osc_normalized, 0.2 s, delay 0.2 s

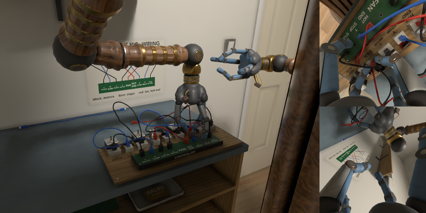R 583 -326 253, 33 94 0, 0 0 100, 24, tips 0 -22 179, 146 0 157, 0 22 179, -143 0 160. L 494 -113 38, -6 0 -100, 0 100 0, 25, tips 0 23 179, 88 0 179, 0 -22 179, -92 0 180. Base. Camera -176 386 451, 82 -44 -37, -47 -88 1

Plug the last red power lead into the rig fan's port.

[0.000, 0.000, 0.000, 0.000, 0.000, 0.000, 0.75, 0.000, 0.000, 0.000, 0.000, 0.000, 0.000, 0.000, 0.000, 0.000, 0.000, 0.000, 0.000, 0.002, 0.002, 0.144, 0.009, -0.017, 0.001, 0.74, 0.000, 0.000, 0.000, 0.000, 0.000, 0.000, 0.000, 0.000, 0.000, 0.007, 0.000, -0.001, 0.000, 0.000, 0.000]
